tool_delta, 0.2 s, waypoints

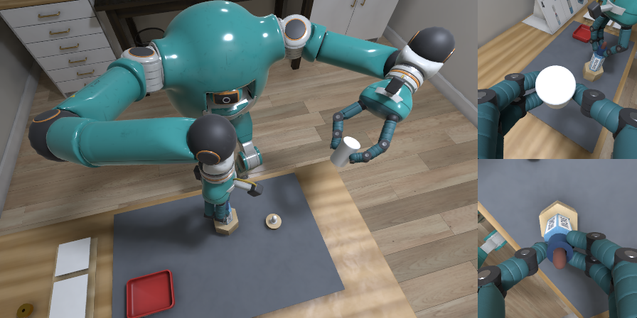R -42 523 223, 0 100 0, -29 0 -96, 17, tips 0 -17 145, 12 17 146, -12 17 146. L 202 400 282, -61 51 -60, -70 0 72, 25, tips 0 21 145, 12 -21 147, -12 -21 146. Base. Camera 1496, -1 84 55, 100 1 0

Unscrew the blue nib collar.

R499499500500500446485t500510496i500492498m500492498 L500500500500500500485t500476490i500520492m500520493
